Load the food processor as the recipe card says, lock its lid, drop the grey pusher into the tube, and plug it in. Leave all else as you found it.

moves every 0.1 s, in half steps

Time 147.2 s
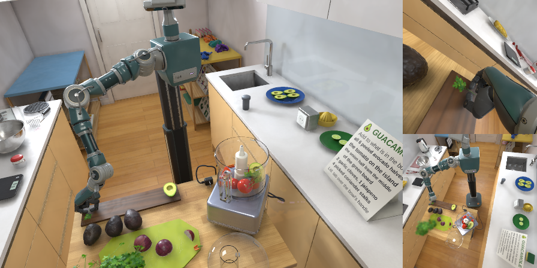C534 R358722437500600500402500480001t518535606i519558606m507544569r490540561l479540555e363610491

R504498502t500505498i500495499m500500497r500500497l500500498
R504494502
R504486502m500500497r500501497l500501498
R502476502m500500497l500501498
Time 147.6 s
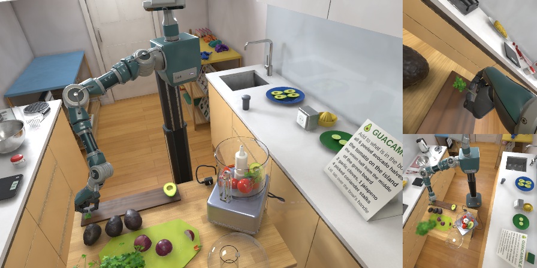C534 R359720437500600500402500479001t518535606i518557607m507544565r490541558l479541553e363609491

R504456502500498500500t500503499i500498499m500501498
R514438503500494500500t500502499m500501500r499501500
R540422502498486500500m500500501l500500501
R572416498498476500500t500503499m500500502r500501501
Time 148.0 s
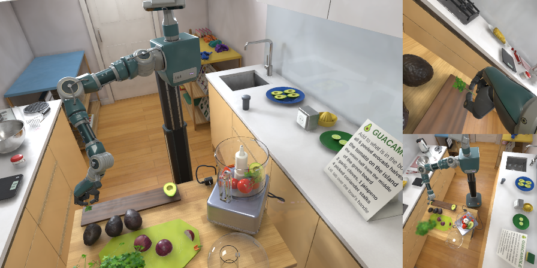C534 R365707437500600500404500472001t517535606i518557607m507544565r490542558l478541552e358604496

R596422495500466500500i501497499m500500501
R612432496500460500500t501504498
R618436496500458500500t501505497i501496498m500501498r500500499l501500499
R618436496500456500500t501506497r500501498
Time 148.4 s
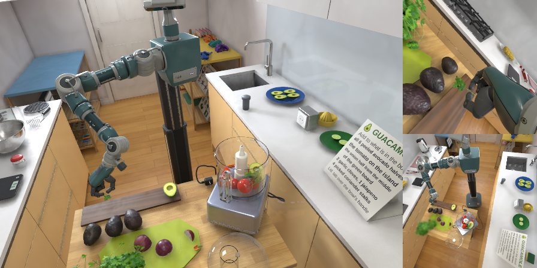C534 R388692435500600500416500446001t518535606i519557607m507545564r490542558l479541552e357601497

R616438496500456500500i500495498
R616438496500458500500m500500499l500501499
R618436498500458500500
R618436496500458500500t500504498i500496498
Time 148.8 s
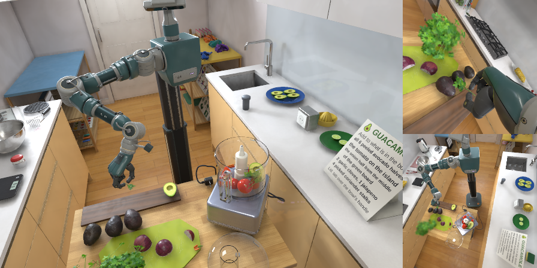C534 R413679434500600500438500422001t518535606i518557607m507545563r490543557l478542551e360602493

R616436496500458500500i500497499e532498464
R616438498500458500500t500503499m500500501l500499500e536494462
R616436498500458500500i500498499m500499502r500499501l500499501
R614438498500458498500r500499502l501499502
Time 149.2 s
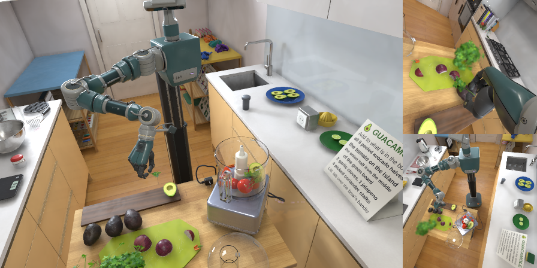C534 R438665432500600500465500406001t518535606i518557608m507544565r490542557l478541552e369602484

R614436496500460498500m500499502
R616436496500458500500
R618438498500458500500e560484459
R618442498498458500500
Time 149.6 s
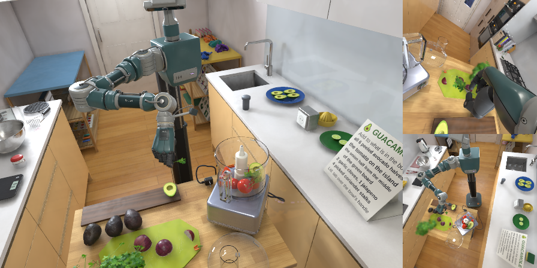C534 R463652431500600500495500400001t518535606i518557608m507544566r490542559l479541553e382600475

R620448498498458500500
R622456498500458498500
R624464498500456498500
R628470498500456498500
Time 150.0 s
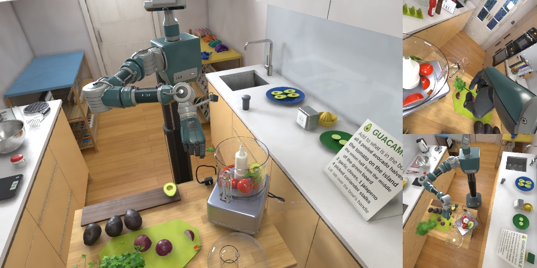C534 R489643429500600500528500404001t518535606i518557608m507544566r490542559l479541553e398598467

R630482498500458500500t501504498i501497498e591494477
R630490497498458500500i501496498m500501499e595492481
R630496497498458498500t501505497m500501498r499500498l500500499
R628502498500458498500t500506497i500495498r499501498
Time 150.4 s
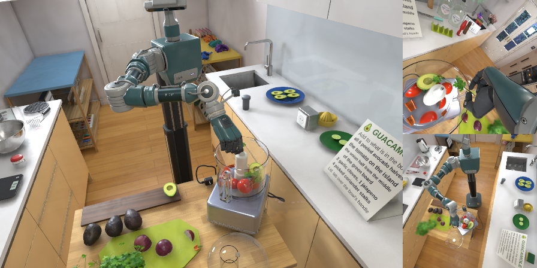C534 R517641427499600500556501417001t518535606i519557607m507545565r490542558l479541552e420597463

R614514498500464498500i501495498m500500498l500501498
R594528499498470498500r500501499l500501499
R556538499498482498500t500507497i501494497
R522542501500492498500r500500499
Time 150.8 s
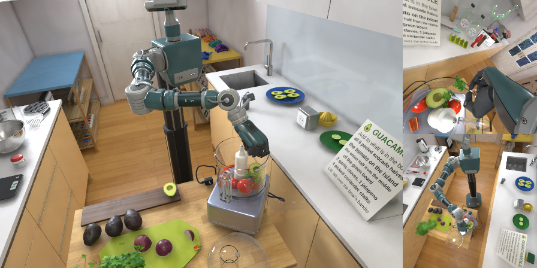C534 R535647426500600500571500429001t518535606i519557607m507544563r490543556l478542551e436601464

R502528502
R498512502t501504498i501496498m500501500
Rt500502499i500498499m500500501r500500501
Rt500503499m500500502r500499502l501499501
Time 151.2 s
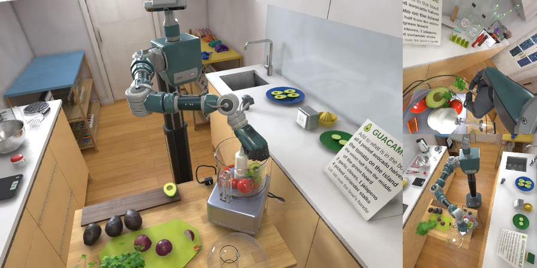C534 R534650426500600500571500430001t518535606i519557607m507545563r490543556l478542551e437603464

Rm500499503r500499502l501499502
R500500504r500499502
hold
hold
Rt500501499i500499499
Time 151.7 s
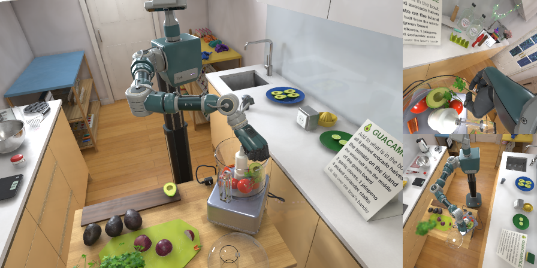C534 R534650426500600500571500430001t518535607i518557608m507544566r490542559l479541553e437603464

Rt500500499i500499500
Rt500499500i500501500
Rt500498500i500502500
Rt500498501i500503500
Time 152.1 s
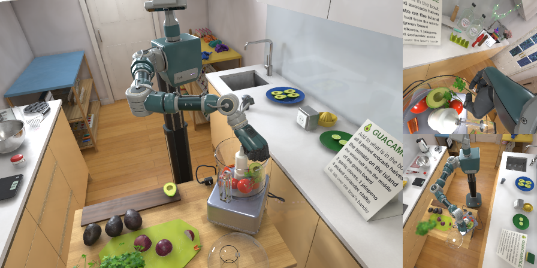C534 R535650426500600500571500430003t518534607i518559608m507544566r490542559l479541553e437603464

Rt500497500i499503500
Rt500492501i499508500m500500503r500500502l500499502
Rt499488500i498513500m500499505r500498503l500499504
Rt498485503i498516501m500500506r500498504l500499504
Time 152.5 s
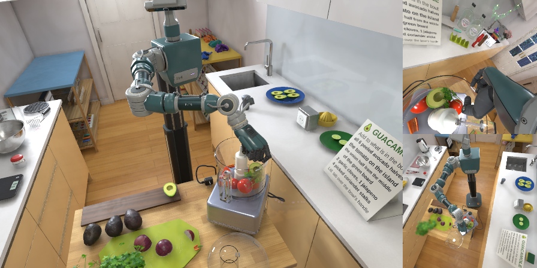C534 R535650426500600500571500430019t517523607i517571608m507543570r490540562l478540556e437603464

Rt497484509i498517510l500499504
Rt498485514i498517517m500500503r500500502
Rt501484513i500514514r500500502
Rt503482507i500514506
